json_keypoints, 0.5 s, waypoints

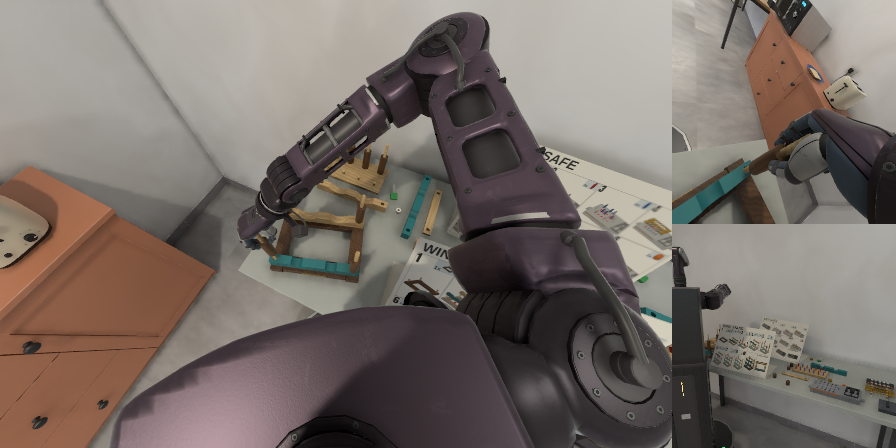R 343 99 167, 0 0 -100, -6 100 0, 17, tips 13 25 104, 20 55 106, 5 55 105, -8 35 47, -18 35 42. Base. Camera 113 -16 643, 44 -10 -89, -23 -97 0
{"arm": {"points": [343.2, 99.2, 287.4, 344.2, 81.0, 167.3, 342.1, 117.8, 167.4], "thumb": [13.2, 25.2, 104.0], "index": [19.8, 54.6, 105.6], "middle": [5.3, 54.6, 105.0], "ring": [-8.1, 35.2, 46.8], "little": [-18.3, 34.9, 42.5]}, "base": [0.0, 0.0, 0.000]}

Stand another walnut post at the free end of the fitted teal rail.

{"arm": {"points": [346.4, 95.9, 269.0, 344.3, 88.0, 148.8, 343.0, 109.9, 149.4], "thumb": [14.8, 42.8, 97.5], "index": [18.2, 44.1, 102.5], "middle": [5.1, 46.3, 101.9], "ring": [-8.2, 34.5, 47.3], "little": [-18.1, 35.0, 42.3]}}
